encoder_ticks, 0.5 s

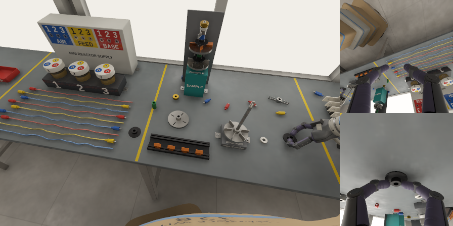R joints 96 96 -129 94 -36 13 -37, 285 -542 5, 34 25 -91, -59 81 0, 22, tips 0 -21 130, 0 18 130. L joints 141 60 -116 128 -75 25 25, 337 308 270, 18 -18 -97, 71 70 0, 33, tips 0 25 146, 0 -25 147. Torso joints 524. Base. Head -14 52. Camera 91 -19 566, 60 -15 -79, -24 -97 0
3136,3140,580,3117,1638,2195,1628,22,0,-21,130,0,18,130,3658,2727,730,3508,1196,2331,2331,33,0,25,146,0,-25,147,524,0,0,2048,1888,2639

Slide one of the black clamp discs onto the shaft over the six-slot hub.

3135,3139,580,3117,1638,2195,1629,2,0,-15,127,0,8,126,3658,2727,730,3508,1196,2331,2331,34,0,25,146,0,-25,147,524,0,0,2048,1888,2637
